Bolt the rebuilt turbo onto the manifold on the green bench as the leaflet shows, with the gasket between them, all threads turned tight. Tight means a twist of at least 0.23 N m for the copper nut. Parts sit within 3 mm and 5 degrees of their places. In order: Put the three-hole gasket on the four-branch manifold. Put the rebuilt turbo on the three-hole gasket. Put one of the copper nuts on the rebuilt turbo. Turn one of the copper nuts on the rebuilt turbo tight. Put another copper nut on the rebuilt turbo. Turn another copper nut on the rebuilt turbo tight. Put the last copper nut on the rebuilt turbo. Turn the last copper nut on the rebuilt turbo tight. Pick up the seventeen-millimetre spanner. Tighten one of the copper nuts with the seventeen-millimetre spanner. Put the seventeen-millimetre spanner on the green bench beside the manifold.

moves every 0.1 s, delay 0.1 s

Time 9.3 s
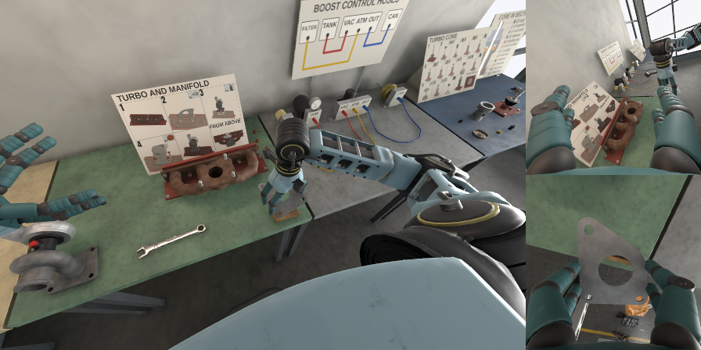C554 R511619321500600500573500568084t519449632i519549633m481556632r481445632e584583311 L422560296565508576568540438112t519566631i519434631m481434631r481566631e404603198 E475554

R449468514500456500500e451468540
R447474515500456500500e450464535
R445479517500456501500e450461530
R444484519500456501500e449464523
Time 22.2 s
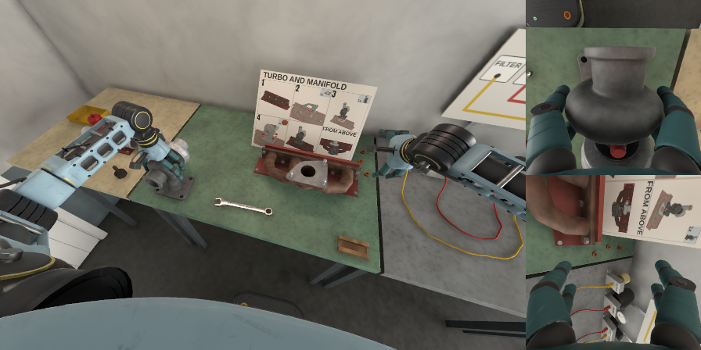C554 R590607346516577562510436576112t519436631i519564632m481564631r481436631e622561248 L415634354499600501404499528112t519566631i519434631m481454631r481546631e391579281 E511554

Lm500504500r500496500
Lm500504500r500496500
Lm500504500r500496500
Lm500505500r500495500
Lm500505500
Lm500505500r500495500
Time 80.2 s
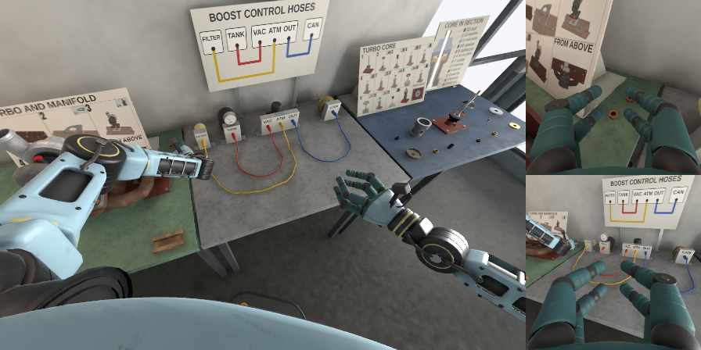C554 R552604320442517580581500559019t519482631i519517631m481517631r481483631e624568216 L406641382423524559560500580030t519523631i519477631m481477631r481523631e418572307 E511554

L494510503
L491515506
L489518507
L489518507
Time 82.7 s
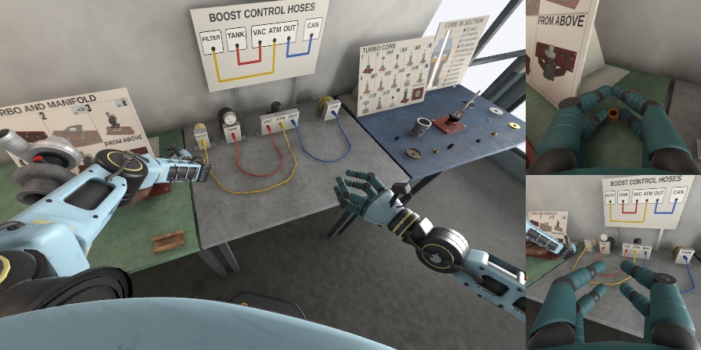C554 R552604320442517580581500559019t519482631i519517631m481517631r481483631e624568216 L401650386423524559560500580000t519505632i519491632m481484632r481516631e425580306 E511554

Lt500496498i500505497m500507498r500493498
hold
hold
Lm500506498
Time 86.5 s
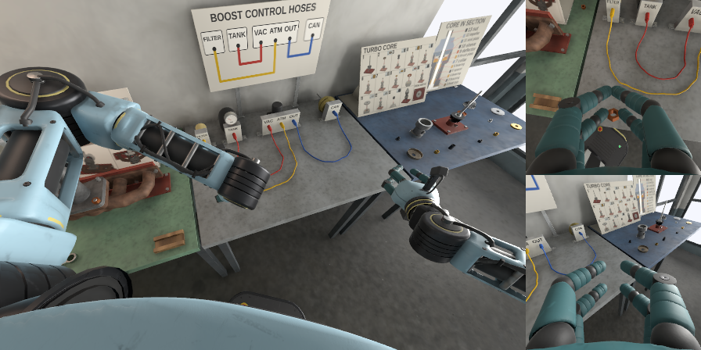C554 R595607327531538587594500466019t519483631i519517631m481517631r481483631e624562227 L477610321473582551589501545000t519504631i519491631m481485631r481515631e419544312 E511554

B499518538
B499523547
B499527555
B498530562
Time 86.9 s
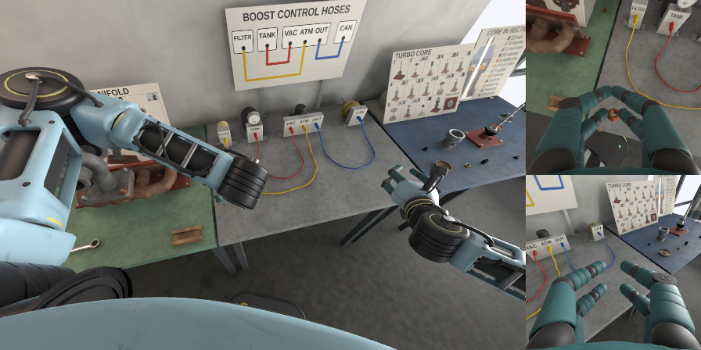C554 R594607327531538587594500466019t519483631i519517631m481517631r481483631e624562228 L477610321474582551589500545000t519504631i519491631m481485631r481515631e416544311 E511554

B498533569
B498536574
B497538578
B497540581
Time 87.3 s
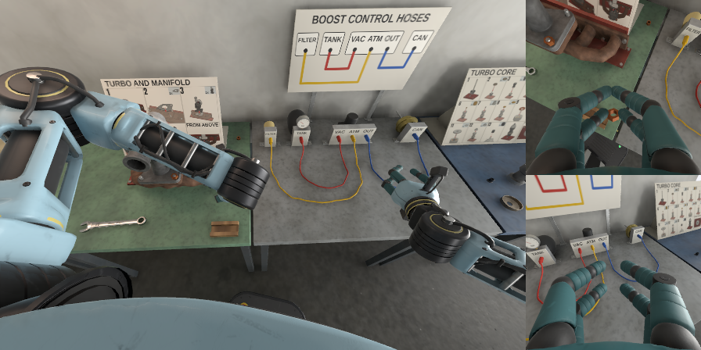C554 R595607327531538587594500466019t519483631i519517631m481517631r481483631e623562229 L477610321474582551589500545000t519504631i519491631m481485631r481515631e415544310 E511554

L498499498 B497541583
B497540583
B497540582
B497539580
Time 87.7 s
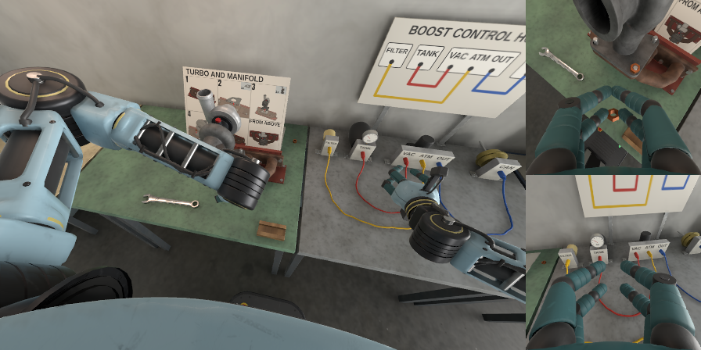C554 R595607327531538587594500466019t519482631i519517631m481517631r481483631e624562229 L478610321474582551589500545000t519504631i519491631m481485631r481515631e416544310 E511554

B497537577
B497534572
B498532565
B499529558
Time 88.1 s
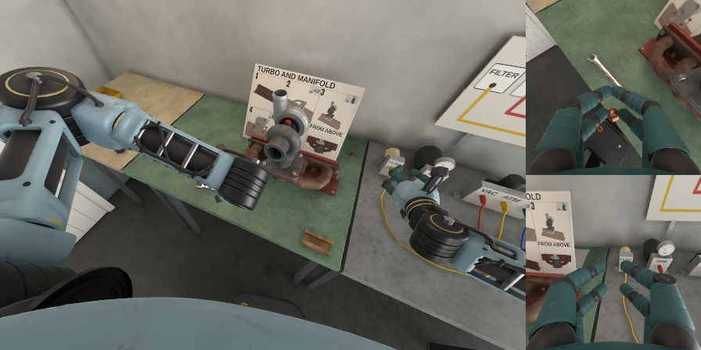C554 R595607327531538587594500466019t519482631i519517631m481517631r481483631e625562228 L478610321474582551589500545000t519504631i519491631m481485631r481515631e418544310 E511554

B499525551
B499520543
L501499499500500500500 B500516533
B500511523
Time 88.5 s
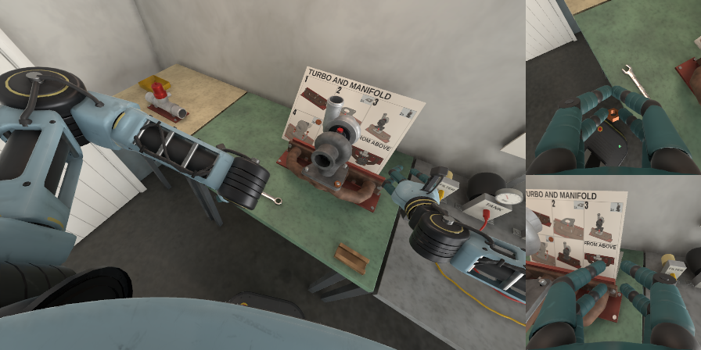C554 R595607327531538587594500466019t519482631i519517631m481517631r481483631e626562226 L478610321474582551589500545000t519504631i519491631m481485631r481515631e420544311 E511554

B500506513
hold
hold
hold
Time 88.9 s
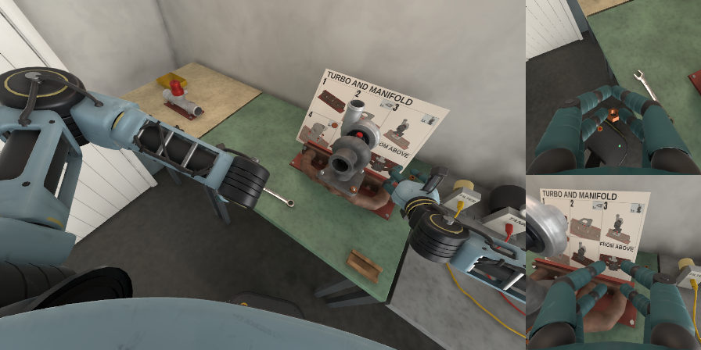C554 R595607327531538587594500466019t519482631i519517631m481517631r481483631e626562225 L478610321474582551589500545000t519504631i519491631m481485631r481515631e421544312 E511554

hold
L498500499
hold
hold
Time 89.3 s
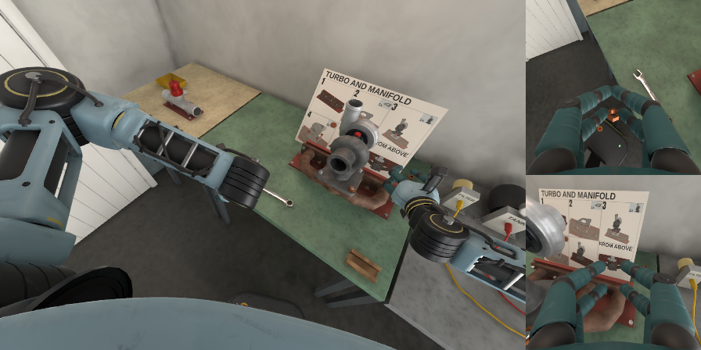C554 R595607327531538587594500466019t519482631i519517631m481517631r481483631e626562225 L478610321474582551589500545000t519504631i519491631m481485631r481515631e421544312 E511554

hold
L501503496498496497500
L504507493496491494500
L508514488491483487500
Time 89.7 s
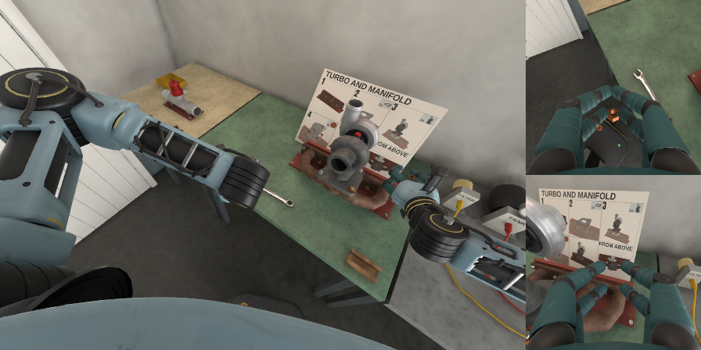C554 R595607327531538587594500466019t519482631i519517631m481517631r481483631e626562225 L478611321474583549587499548000t519504631i519491631m481485631r481515631e421545312 E511554

L512519483487475482500
L516522478483468479500
L519521475482463478500
L521519475481461479500
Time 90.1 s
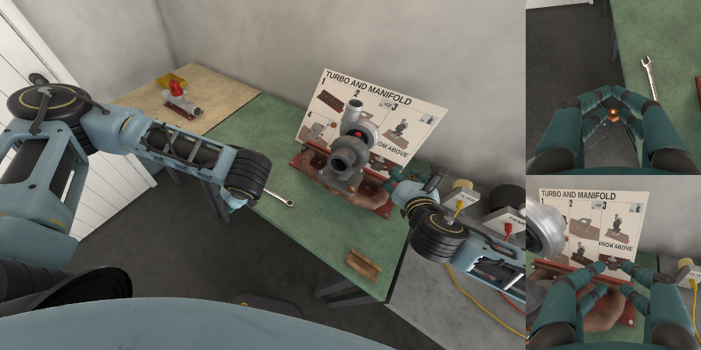C554 R595607327531538587594500466019t519482631i519517631m481517631r481483631e626562225 L483617314481594527567492574000t519504631i519491631m481485631r481515631e420552312 E511554

L523515475480459481500
L524512477479458482500
L526508478479458484500
L526505480478458486500
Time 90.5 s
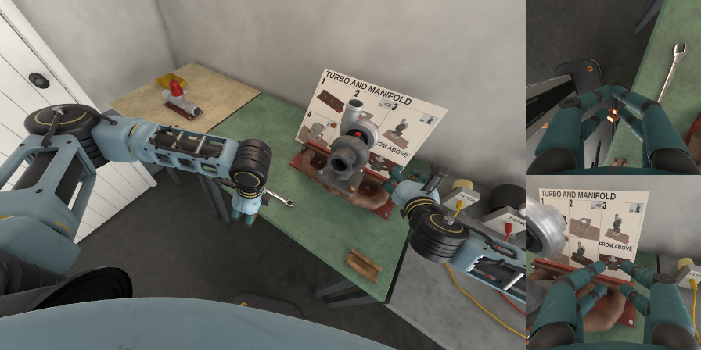C554 R595607327531538587594500466019t519482631i519517631m481517631r481483631e626562225 L491622306495600499525502597000t519504631i519491631m481485631r481515631e418559311 E511554

L527502482478458487500e495516495
L528499485477458489500e495515495
L529496487476457490500e496514495
L529493490475458492500e496514495
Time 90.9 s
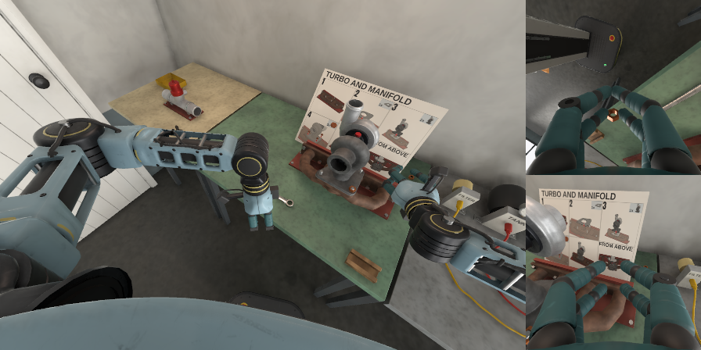C554 R595607327531538587594500466019t519482631i519517631m481517631r481483631e626562225 L501622300514596476480526594000t519504631i519491631m481485631r481515631e417565309 E511554

L528492494475458493500
L528490498474458494500
L527488501473459494500
L526487504472459495500
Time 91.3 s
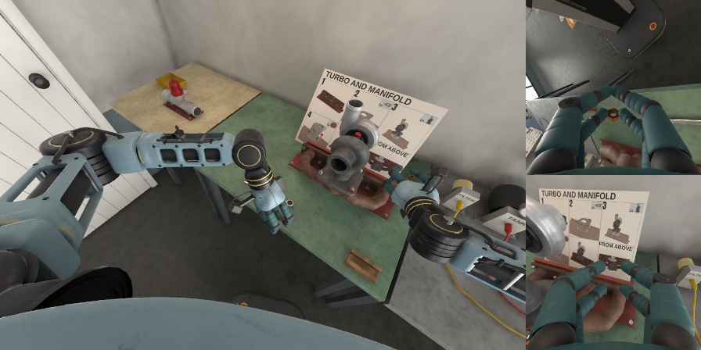C554 R595607327531538587594500466019t519482631i519517631m481517631r481483631e626562225 L511619299535585461444552565000t519504631i519491631m481485631r481515631e416569308 E511554

L525486508471460496500
L524485512470461497500e496509495
L523484516469461497500
L521484520468462498500
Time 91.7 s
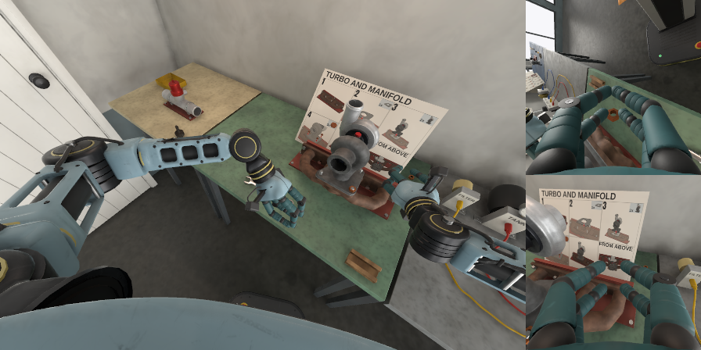C554 R595607327531538587594500466019t519482631i519517631m481517631r481483631e626562225 L520614302556570456428568515000t519504631i519491631m481485631r481515631e415573306 E511554

L519485523468462498500
L517485527467463498500
L514486530466464498500
L511487533465465497500
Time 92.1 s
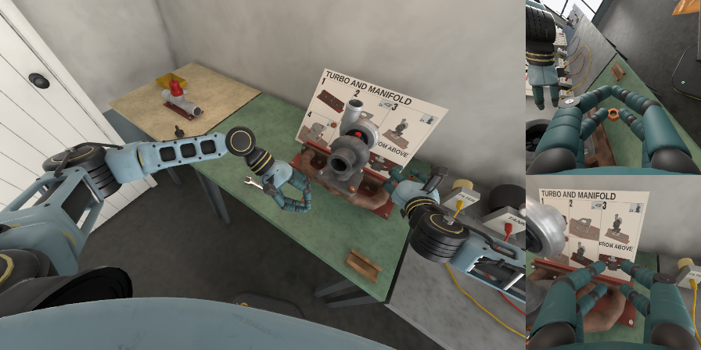C554 R595607327531538587594500466019t519482631i519517631m481517631r481483631e626562225 L527609311575553460434564460000t519504631i519491631m481485631r481515631e414576304 E511554

L509488536465466497500
L505490539464466497500e496506495
L502491541464467497500e495504495
L499493543463467496500e494504495
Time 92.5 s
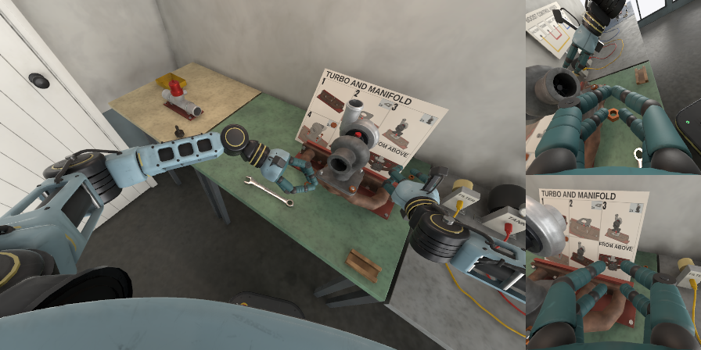C554 R595607327531538587594500466019t519482631i519517631m481517631r481483631e626562225 L529605323589537473459540418000t519504631i519491631m481485631r481515631e413578302 E511554

L497495544464468495500
L498499538469473495500
L502504530475479496500
L510509518484486498500
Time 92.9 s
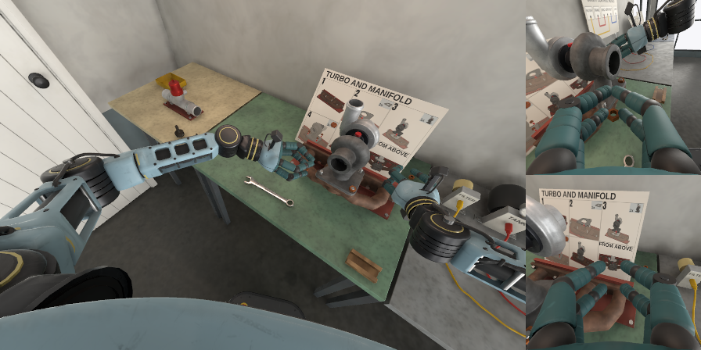C554 R595607327531538587594500466019t519482631i519517631m481517631r481483631e626562225 L529604337596526491489507401000t519504631i519491631m481485631r481515631e412580301 E511554

L517513509
L518513502
L514510499
L508505499
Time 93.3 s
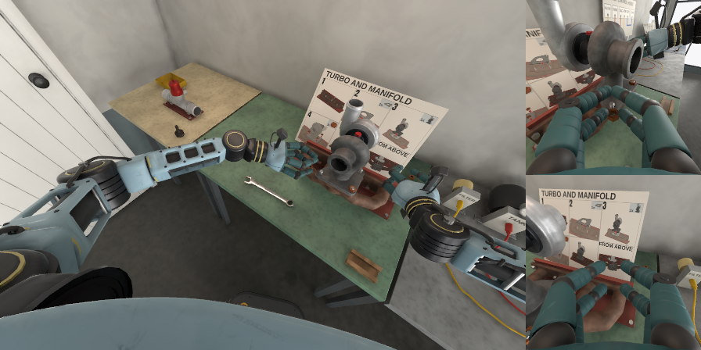C554 R595607327531538587594500466019t519482631i519517631m481517631r481483631e626562225 L535608339597525495495500400000t519504631i519491631m481485631r481515631e417583302 E511554

L503502499
hold
hold
L499499499500500499500
hold
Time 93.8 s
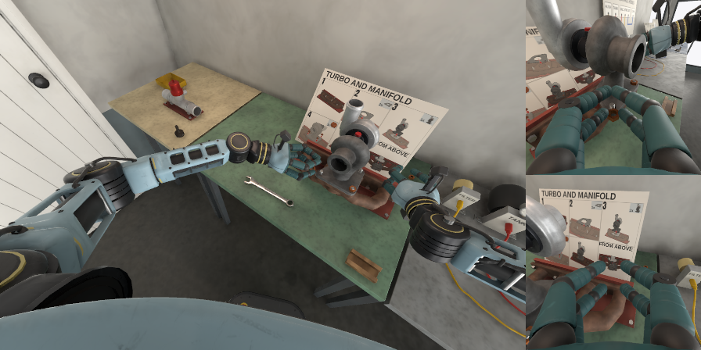C554 R595607327531538587594500466019t519482631i519517631m481517631r481483631e626562225 L536609339597525496496500400000t519504631i519491631m481485631r481515631e418583302 E511554

hold
L499499498500500500500
hold
hold
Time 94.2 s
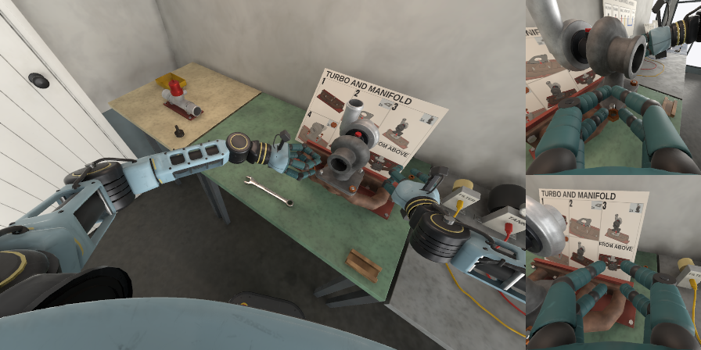C554 R595607327531538587594500466019t519482631i519517631m481517631r481483631e626562225 L536609339597524496496500400000t519504631i519491631m481485631r481515631e418583302 E511554

L499500499
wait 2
L501499499
L504500499
L509500500
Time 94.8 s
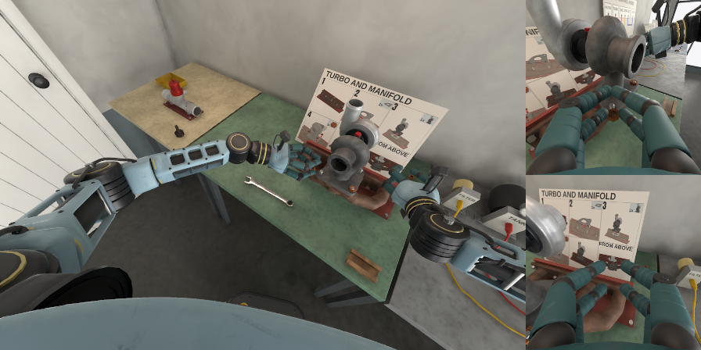C554 R595607327531538587594500466019t519482631i519517631m481517631r481483631e626562225 L536609339597524496496500400000t519504631i519491631m481485631r481515631e418583302 E511554

L513501500
L516502500
L518502500
L514503500
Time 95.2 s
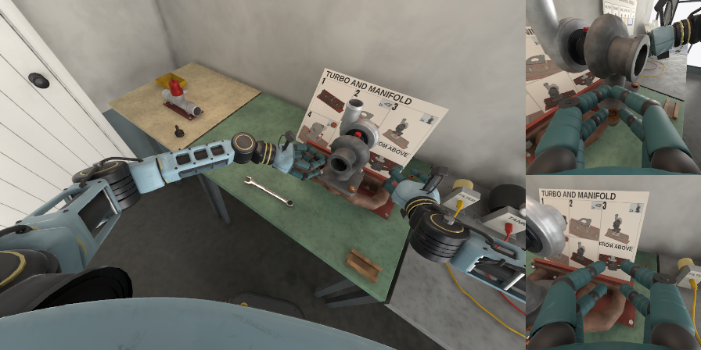C554 R595607327531538587594500466019t519482631i519517631m481517631r481483631e626562225 L540610339597524495495500400000t519504631i519491631m481485631r481515631e423584303 E511554

L509504500
L503505499
L500505499
L499504499
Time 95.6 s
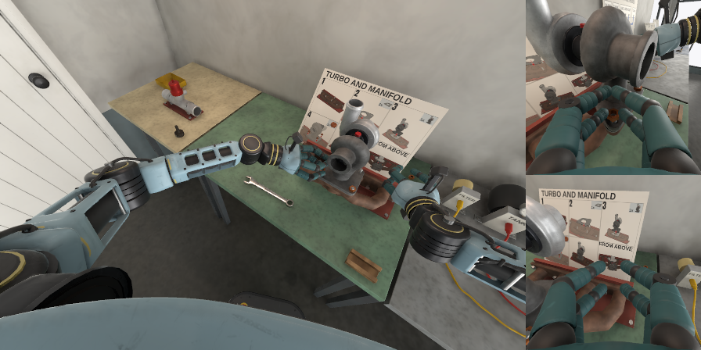C554 R595607327531538587594500466019t519482631i519517631m481517631r481483631e626562225 L544611340597524496495500400000t519504631i519491631m481485631r481515631e425585303 E511554

hold
L499501499
hold
hold
hold
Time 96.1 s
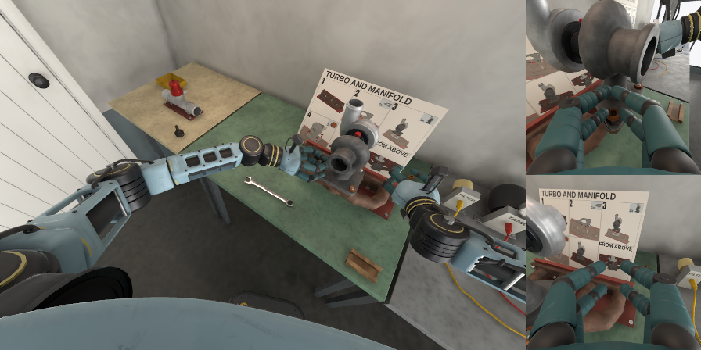C554 R595607327531538587594500466019t519482631i519517631m481517631r481483631e626562225 L543612340597524496496500400000t519504631i519491631m481486631r481515631e425586303 E511554

hold
L498500500
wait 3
Lt500500499i500502499m500505498r500495498
Lt500506500i500497500m500502499r500498499
Lt500512500i500492500m500498499r500501499
L499500499t500513501i500491501m500497500r500501500
Lm500497500r500501500
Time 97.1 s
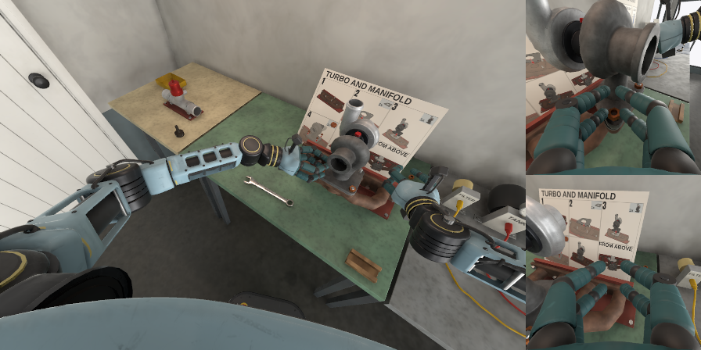C554 R595607327531538587594500466019t519482631i519517631m481517631r481483631e626562225 L543612340597524496496500400014t519515631i519485631m481484631r481517631e425586303 E511554

Lt500503500i500497500
L498500499m500499500
L496500499500500499500
L492501499500500496500i500501500
L487502499500500491500
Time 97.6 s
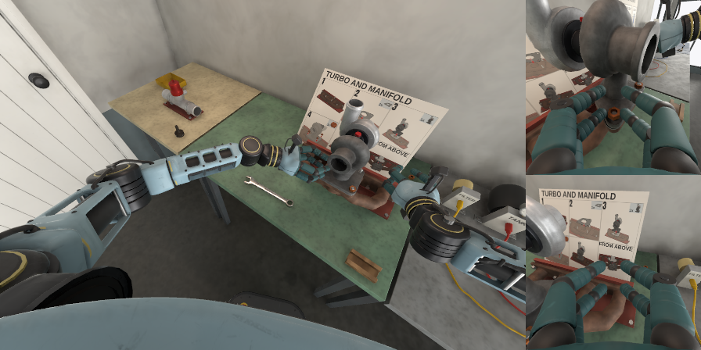C554 R595607327531538587594500466019t519482631i519517631m481517631r481483631e626562225 L543613340597524496496500400019t519518631i519482631m481483631r481517631e425587302 E511554

L485502495500500490500e493518483
L487502487500500492500e489513485
L494500487
L503500494
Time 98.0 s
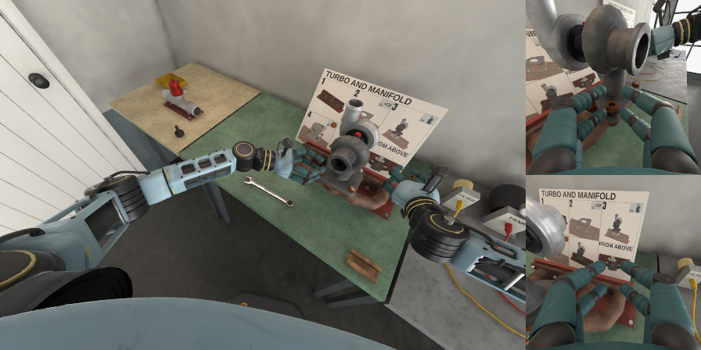C554 R595607327531538587594500466019t519483631i519517631m481517631r481483631e626562225 L539613338599515496496500400018t519518631i519483631m481483631r481517631e422592297 E511554

L510499503
L515499505
L516499500
L515499493
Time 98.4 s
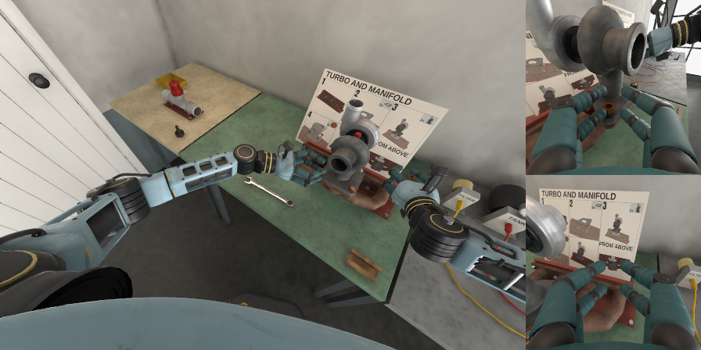C554 R595607327531538587594500466019t519482631i519517631m481517631r481483631e626562225 L542613338599514496496500400018t519518631i519483631m481482631r481517631e426592298 E511554

L511499497m500502500
L506499513
L500499520m500505499
L495499514
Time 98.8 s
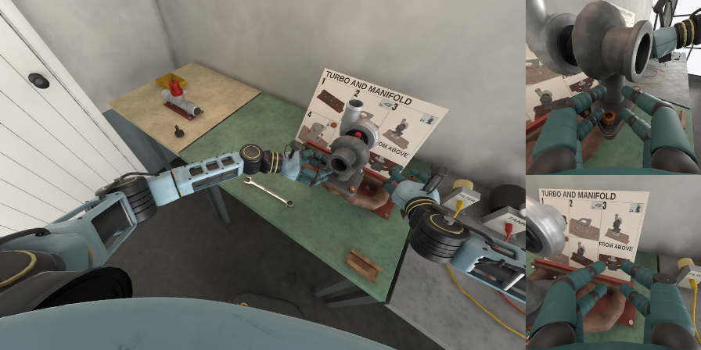C554 R595607327531538587594500466019t519482631i519517631m481517631r481483631e626562225 L545613340599514495495500400018t519518631i519483631m481482631r481517631e429592300 E511554

L491499505m500501500
L487500502500499500500r500494498
L486500503m500499500r500492498
L488499507r500491497
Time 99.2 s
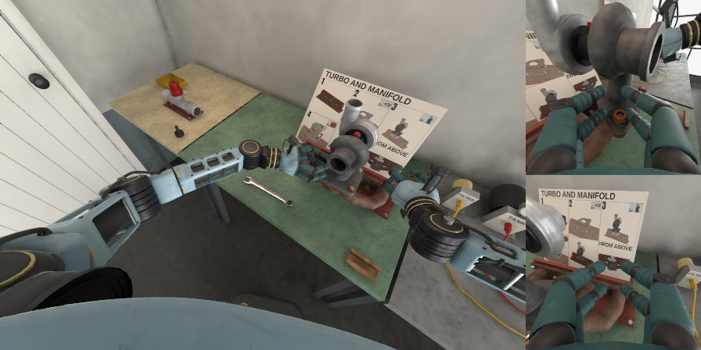C554 R595607327531538587594500466019t519482631i519517631m481517631r481483631e626562225 L543613342599514496495500400018t519518631i519483631m481483631r481524633e428592299 E511554

L488499507r500489497
L486500503r500487496
L487500492r500484495
L491500477r500485495e481500493
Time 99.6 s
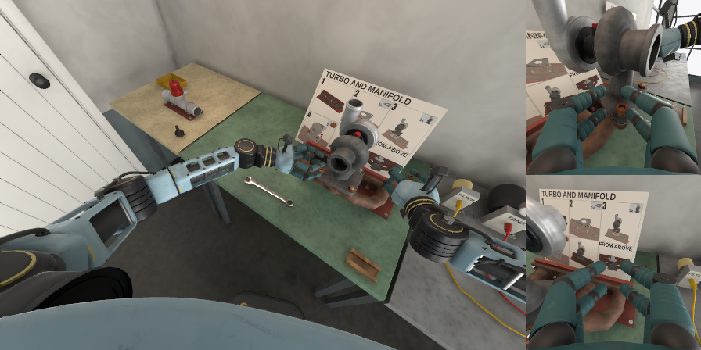C554 R595607327531538587594500466019t519483631i519517631m481517631r481483631e626562225 L540613344599514496496500400018t519518631i519483631m481483631r481521632e425592299 E511554

L499500474r500493498
L506498484r500503501
L512499496r500506502
L515499503r500506502
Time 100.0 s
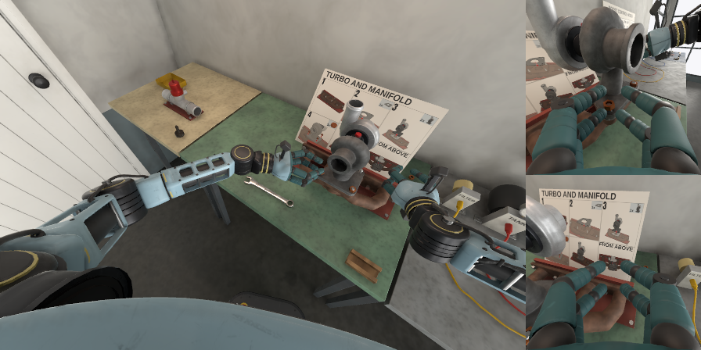C554 R595607327531538587594500466019t519483631i519517631m481517631r481483631e626562225 L540613337599514496496500400018t519518631i519483631m481483631r481513629e423592298 E511554

L516499500
L516499493
L512499497
L506499512m500503500
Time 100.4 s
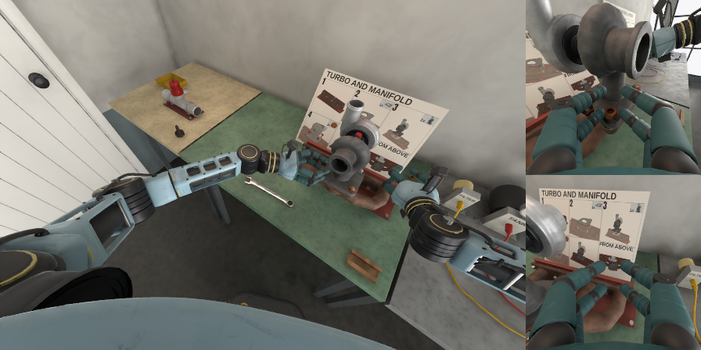C554 R595607327531538587594500466019t519482631i519517631m481517631r481483631e626562224 L544613337599514496496500400018t519518631i519483631m481479632r481517631e427592298 E511554

L499499520m500505499
L494499515
L491499506m500501500
L488500502r500495499
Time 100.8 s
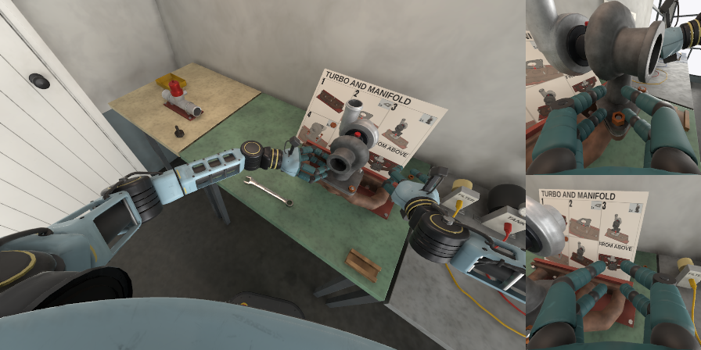C554 R595607327531538587594500466019t519483631i519517631m481517631r481483631e626562225 L545613342599514495495500400018t519518631i519483631m481483631r481523632e429592300 E511554

L486500503r500492498
L487499507r500490498
L488499507r500489497
L486499503r500487497
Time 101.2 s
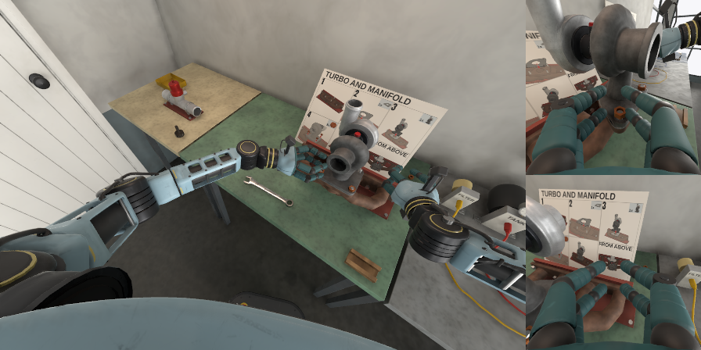C554 R595607327531538587594500466019t519483631i519517631m481517631r481483631e626562226 L542613343599514495495500400018t519518631i519483631m481483631r481525633e427592299 E511554

L487500492r500485496e485498497
L492500477r500485496e480499494
L499500474r500492498
L506499484r500502501
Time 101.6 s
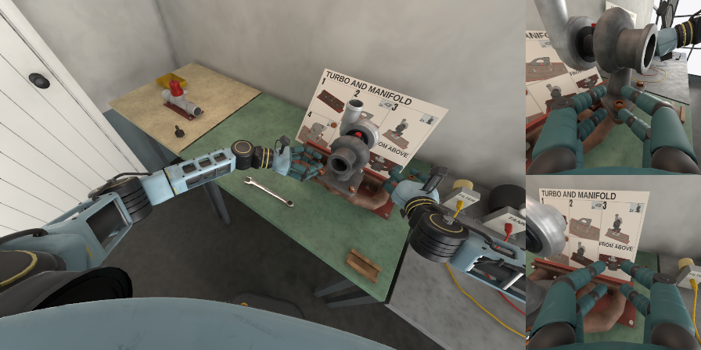C554 R595607327531538587594500466019t519482631i519517631m481517631r481483631e626562225 L539613340599514496496500400018t519518631i519483631m481483631r481512629e422592297 E511554

L512499496r500506502
L515499503
L517499500m500499500r500504501
L516499493
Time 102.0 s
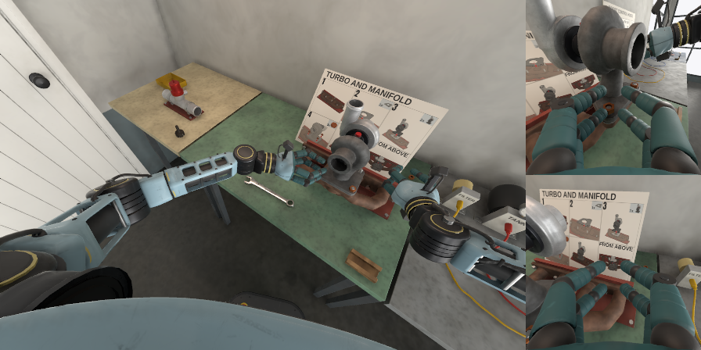C554 R595607327531538587594500466019t519482631i519517631m481517631r481483631e626562225 L542613338599514496496500400018t519518631i519483631m481482631r481516631e426592298 E511554

L512499497
L506499512
L499499520m500504499
L494499515
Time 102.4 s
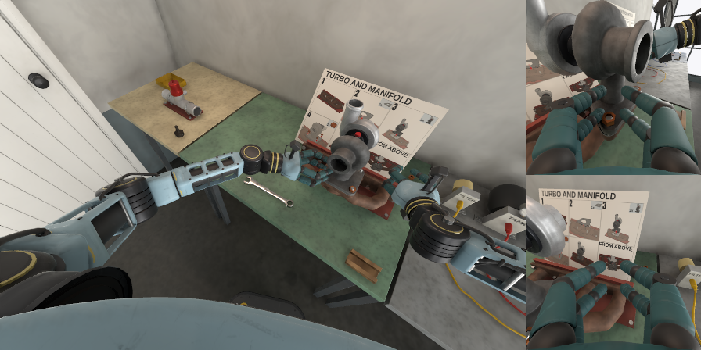C554 R595607327531538587594500466019t519483631i519517631m481517631r481483631e626562225 L545613340599514496496500400018t519518631i519483631m481481631r481517631e429592299 E511554

L491499506m500501500
L487499502r500495498
L486500503r500492498
L487499507r500490497
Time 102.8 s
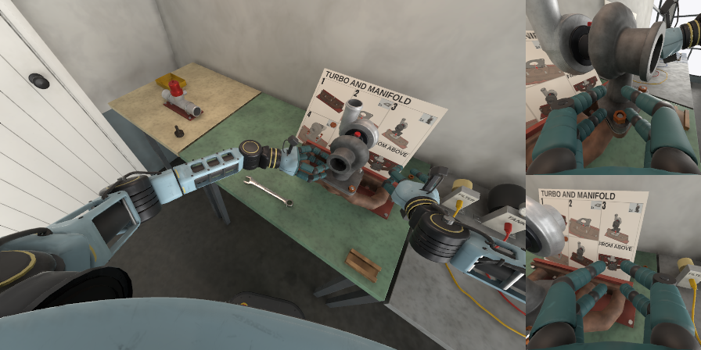C554 R595607327531538587594500466019t519482631i519517631m481517631r481483631e625562225 L543613342599514496496500400018t519518631i519483631m481483631r481524633e427592299 E511554

L488500507r500489497
L486500503r500487496
L487500492r500485496
L492500477r500485496e481499493
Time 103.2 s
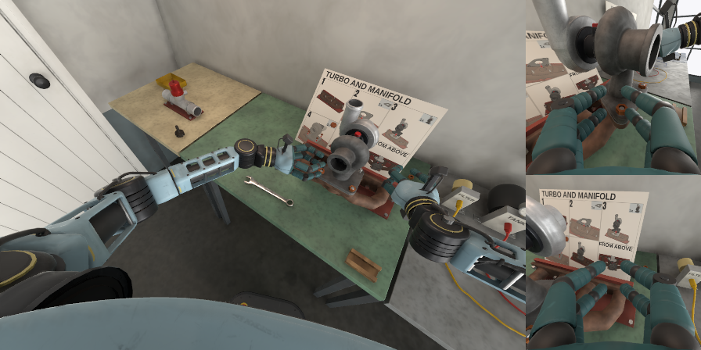C554 R595607327531538587594500466019t519482631i519517631m481517631r481483631e626562225 L540613344599514496496500400018t519518631i519483631m481483631r481521632e426592299 E511554

L499499473r500494498
L506498483r500503501
L512499496r500506502
L515500503
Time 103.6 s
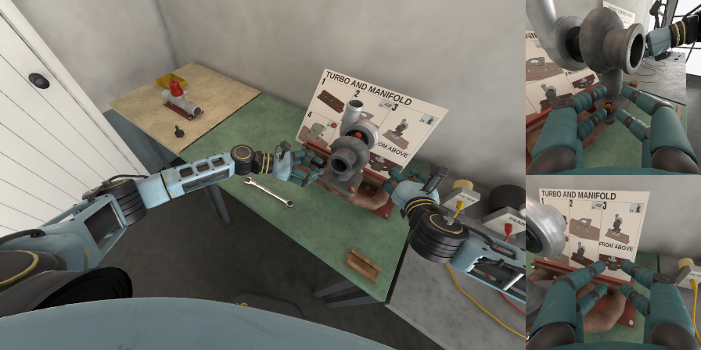C554 R595607327531538587594500466019t519482631i519517631m481517631r481483631e626562225 L540613337599514496496500400018t519518631i519483631m481483631r481513630e423592297 E511554

L517500501
L516499494
L512498497
L506498512
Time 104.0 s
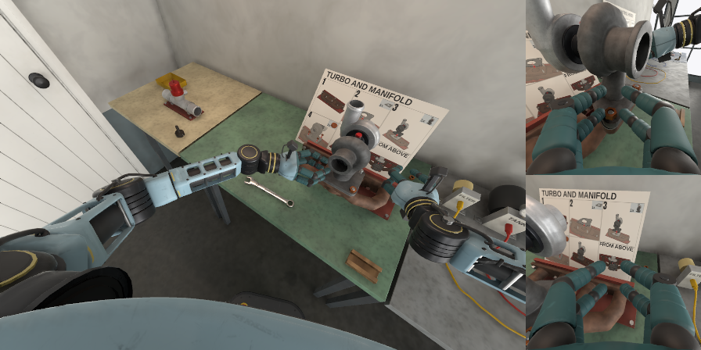C554 R595607327531538587594500466019t519482631i519517631m481517631r481483631e626562224 L544614337599514496496500400018t519518631i519483631m481480632r481516631e427592298 E511554

L500499520m500504499
L494499515
L491500506m500501500
L487500502
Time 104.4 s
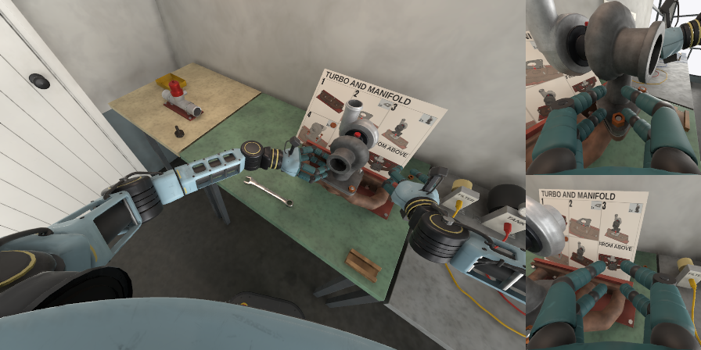C554 R595607327531538587594500466019t519482631i519517631m481517631r481483631e626562225 L545613342599514495495500400018t519518631i519483631m481483631r481523632e429592300 E511554

L486500503r500493498
L487499507r500491498
L488499507r500489497
L486500503r500487496
